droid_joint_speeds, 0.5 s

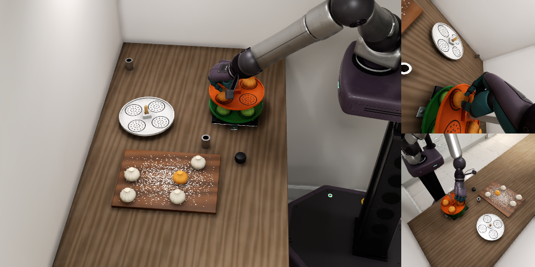R joints -65 50 -47 111 -21 18 61, 502 99 122, -9 -36 -93, 97 -25 0, 3, tips 15 33 124, 16 59 126, 6 44 69, -10 41 61, -21 40 55. Torso joints 816. Base. Camera 235 1464 1309, 17 -69 -71, -97 -24 0

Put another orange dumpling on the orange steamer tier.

[-0.02, -0.03, -0.01, 0.00, -0.01, 0.03, -0.01, 0.81, -0.001, -0.028, 0.002, -0.002, 0.031, 0.002, 0.000, 0.000, 0.003, 0.000, 0.000, 0.004, -0.001, 0.000, 0.003, 0.000, 0.000, 0.000, 0.000]
